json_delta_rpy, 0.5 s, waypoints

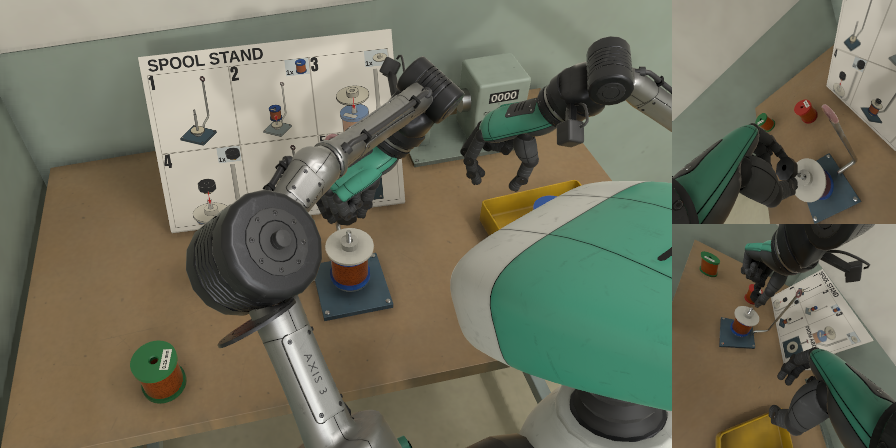R 500 -149 179, 0 0 -100, 76 65 0, 37, tips 15 21 124, 24 73 125, 6 73 126, -10 40 66, -22 39 60. L 539 74 171, 1 1 -100, -18 -98 -1, 14, tips 15 -26 124, 15 -67 125, 6 -45 62, -10 -43 56, -22 -42 51. Base. Camera -39 310 795, 65 -25 -72, -40 -91 -5

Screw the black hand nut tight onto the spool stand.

{"right": {"position": {"x": 0.0, "y": 0.4, "z": -0.3}, "thumb": {"thumb_x": 0.1, "thumb_y": -0.2, "thumb_z": 0.0}, "index": {"index_x": 0.0, "index_y": 0.2, "index_z": 0.0}, "middle": {"middle_x": 0.0, "middle_y": -0.6, "middle_z": -0.7}, "ring": {"ring_x": -0.1, "ring_y": 0.1, "ring_z": 0.4}, "little": {"little_x": 0.4, "little_y": 0.0, "little_z": 0.0}}, "left": {"position": {"x": 0.7, "y": -2.9, "z": -16.5}, "rotation": {"roll": 0.0, "pitch": 0.0, "yaw": 1.0}, "grip": 0.00, "thumb": {"thumb_x": 1.3, "thumb_y": -13.1, "thumb_z": -3.1}, "index": {"index_x": 1.3, "index_y": 12.3, "index_z": -3.4}, "middle": {"middle_x": 0.0, "middle_y": -0.1, "middle_z": 0.0}, "ring": {"ring_x": -0.3, "ring_y": 0.6, "ring_z": 0.1}, "little": {"little_x": 0.6, "little_y": 0.5, "little_z": 0.4}}, "base": {"forward": 0.1, "left": 0.0, "turn_left": 0.0}}
